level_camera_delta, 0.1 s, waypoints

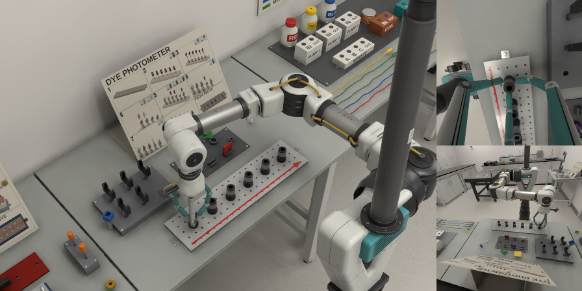R -79 1350 930, 0 100 0, -7 0 100, 33, tips 0 -23 200, 20 12 199, -20 11 199. Base. Camera 1406, 0 75 67, 100 0 0

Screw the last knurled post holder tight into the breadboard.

R500500500500400500501t500500500i500500500m500500500
